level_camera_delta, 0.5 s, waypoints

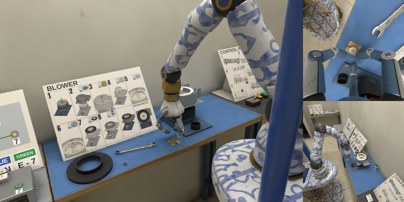R 55 487 800, 0 100 0, -48 0 88, 27, tips 0 -25 132, 17 10 132, -17 10 132. Base. Camera 1351, -3 39 92, 100 7 0

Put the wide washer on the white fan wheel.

R500508500500500500499t500504500i501501501m500501501 B500500500
